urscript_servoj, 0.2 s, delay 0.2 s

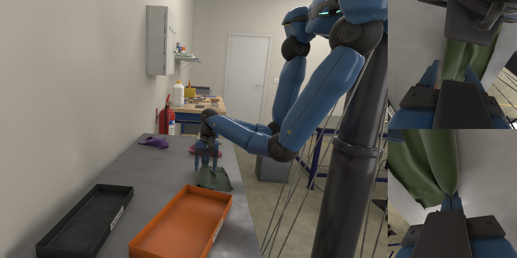R joints -1 -1 104 0 -102 -87, 426 -206 16, 0 0 -100, 100 -2 0, 6. L joints -41 17 88 0 -104 -50, 426 -83 52, 1 0 -100, -100 2 -1, 64. Torso joints 756. Base. Camera 442 892 469, 4 -97 -24, -100 -6 5
servoj([-0.0259, -0.0254, 1.8162, 0.0028, -1.7878, -1.5195]) # right
rq_move(238) # right
servoj([-0.7132, 0.2892, 1.5316, -0.0016, -1.8140, -0.8806]) # left
rq_move(80) # left
set_torso([0.756])
set_base([0.000, 0.000, 0.0000])

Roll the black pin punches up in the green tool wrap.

servoj([-0.0247, -0.0254, 1.8153, 0.0028, -1.7869, -1.5205]) # right
rq_move(242) # right
servoj([-0.5885, 0.1987, 1.6815, -0.0019, -1.8775, -1.0051]) # left
rq_move(77) # left
set_base([0.000, 0.000, 0.0001])
